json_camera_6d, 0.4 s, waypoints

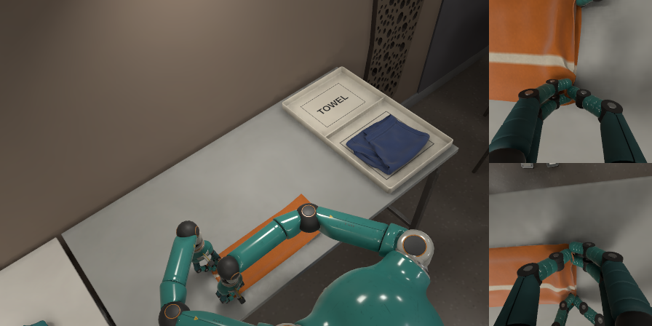R -46 453 1645, 1 57 82, -81 48 -32, 0, tips 0 -6 142, 12 6 144, -12 7 145. L -123 376 1714, 26 65 71, -79 57 -23, 0, tips 0 4 142, 12 -6 145, -12 -4 143. Base. Camera 2367, -7 -63 -77
{"right": {"position": [-0.046, 0.453, 1.645], "rotation": [0.580, 0.668, -0.465, -0.814, 0.482, -0.324], "gripper": 0.000, "thumb": [0.000, -0.006, 0.142], "index": [0.012, 0.006, 0.144], "middle": [-0.012, 0.007, 0.145]}, "left": {"position": [-0.123, 0.376, 1.714], "rotation": [0.555, 0.499, -0.665, -0.789, 0.569, -0.232], "gripper": 0.000, "thumb": [0.000, 0.004, 0.142], "index": [0.012, -0.006, 0.145], "middle": [-0.012, -0.004, 0.143]}, "base": [0.000, 0.000, 0.000]}

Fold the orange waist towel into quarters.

{"right": {"position": [-0.042, 0.437, 1.630], "rotation": [0.587, 0.659, -0.469, -0.809, 0.488, -0.327], "gripper": 0.000, "thumb": [0.000, 0.011, 0.133], "index": [0.012, -0.007, 0.138], "middle": [-0.012, -0.007, 0.138]}, "left": {"position": [-0.119, 0.360, 1.702], "rotation": [0.556, 0.487, -0.673, -0.792, 0.556, -0.253], "gripper": 0.000, "thumb": [0.000, -0.014, 0.131], "index": [0.012, 0.010, 0.137], "middle": [-0.012, 0.009, 0.137]}, "base": [0.000, 0.000, 0.000]}
